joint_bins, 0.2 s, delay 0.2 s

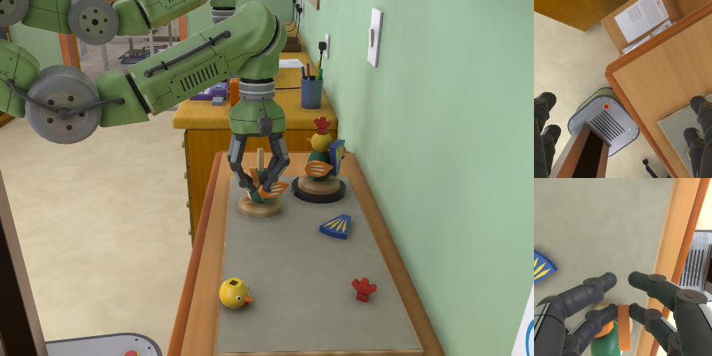R joints -12 -18 61 70 115 149 -53, 455 -131 126, -1 -7 -100, -100 -4 1, 10, tips 18 -13 147, 18 13 147, -18 12 147, -18 -12 147. L joints 15 -32 93 51 120 148 -117, 442 294 194, 0 0 -100, 74 -67 0, 126, tips 18 74 147, 18 -74 147, -18 -74 147, -18 74 147. Torso joints 728. Base. Camera 341 -873 492, 16 89 -43, 99 -17 1

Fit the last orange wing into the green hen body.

116 136 139 114 135 121 82 21 128 128 128 128 128 128 128 128 128 128 128 128 128 128 128 128 128 128 128 255 128 128 128 128 128 128 128 128 128 128 128 128 128 128 128 128
